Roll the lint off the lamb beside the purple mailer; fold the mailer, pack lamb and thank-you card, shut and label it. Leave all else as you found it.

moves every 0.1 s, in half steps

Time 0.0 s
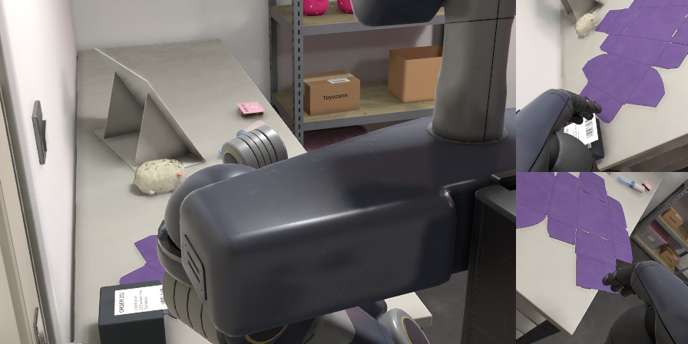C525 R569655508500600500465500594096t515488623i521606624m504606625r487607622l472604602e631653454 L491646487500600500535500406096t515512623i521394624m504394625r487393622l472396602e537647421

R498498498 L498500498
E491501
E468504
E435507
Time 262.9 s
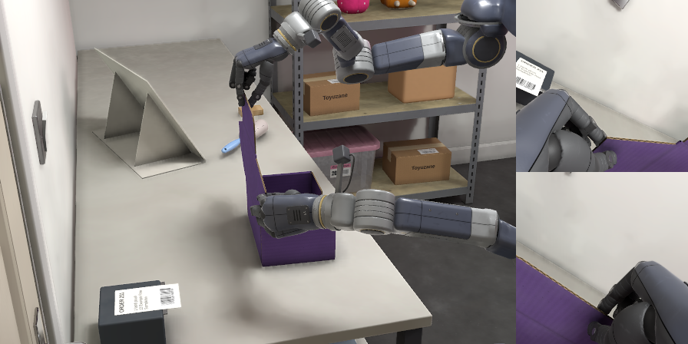C525 R492623599476597497404476486000t515537624i516554626m506544574r490540566l479539560e557622665 L500654546462526589592500540000t515464625i517449626m506457574r490460566l478461560e620661508

Rt499504500i500497500 Lt502486495i502511496m500500497r500500497
Rt500502500i500496499l500500499 Li501509497m500500497l501500497
Rt500506498i501492497m500500498r500500498l500500498 Lt501487496m500500497r500500497l501500497
Rt501510496i502488495m500500497r500500497l501500497 Li501507497m500500497r500500497
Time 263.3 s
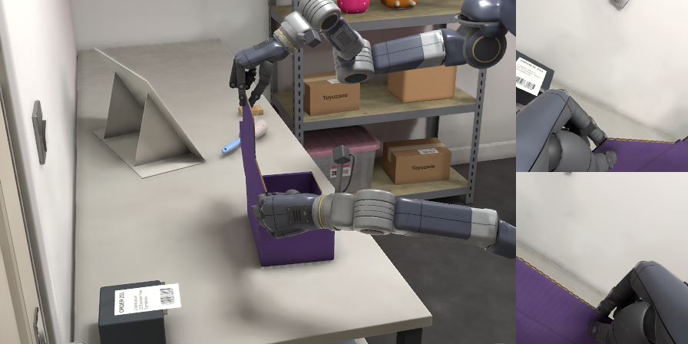C525 R492623599476597497404476486000t515538625i517552626m506544573r490540565l478539559e557622665 L500654546462526589592499540000t515464625i517451625m506457570r490460563l479461556e620661508

Rt501511495
Rt501512496i502488496m500500497r500500497l501501497 Lm500500497r500500497l500500498
Rm500500497r500500497
Rm500500497l500500498 Lm500500497r500500497l500500498
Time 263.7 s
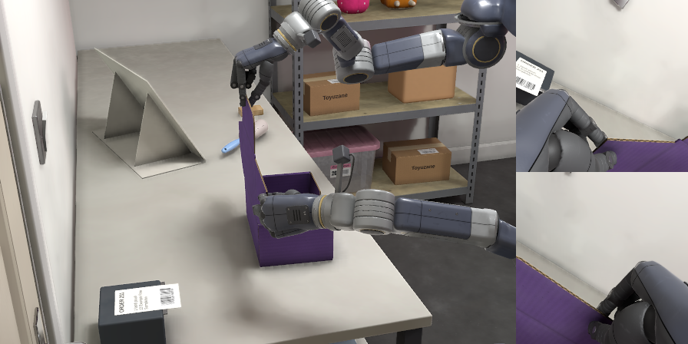C525 R492623599476597497404476486000t515538624i517551625m506544569r490540562l479540556e557622665 L500654546462526589592500540000t515464625i517451625m506457567r490460560l479461554e620661508

Rm500500497r500500497l500500498 Lm500500497r500499497l500499498
hold
Ri502490496m500500497r500500497l500501498 Lm500499498
Lm500499498r499499499l500499499
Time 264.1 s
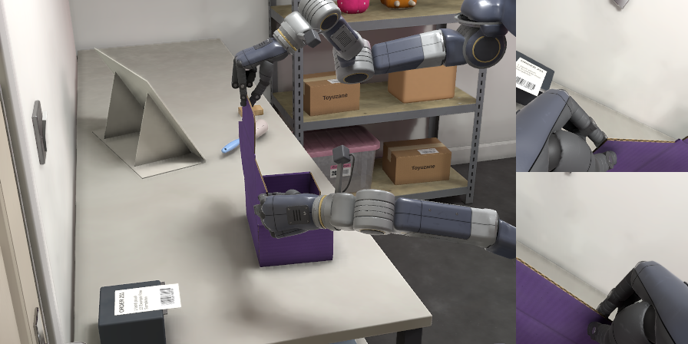C525 R492623599476597497404476486000t516537625i517550625m506544566r491540559l479540553e557622665 L500654546462526589592499540000t515464625i517451625m506456564r491459557l479460552e620661508

Rm500500497r500501498l500501498
hold
Lt502486496i501507498m500499499r500499499l500499499
Ri501492497m500501498r499501499l500501499
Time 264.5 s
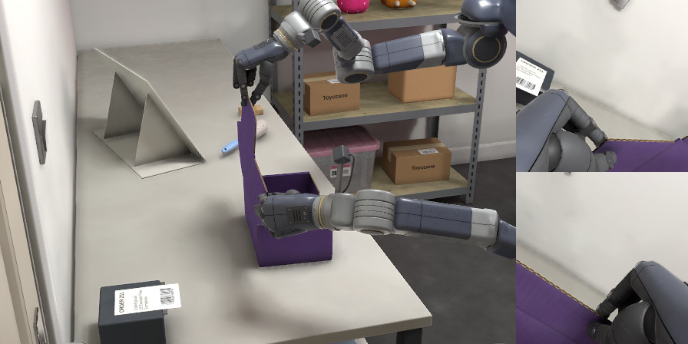C525 R492623599476597497404476486000t516536625i517549625m506544564r491541557l478541552e557622665 L500654546462526589592500540000t515463625i517450625m506455563r490458556l478459551e620661508

hold
hold
Rr500502499
hold
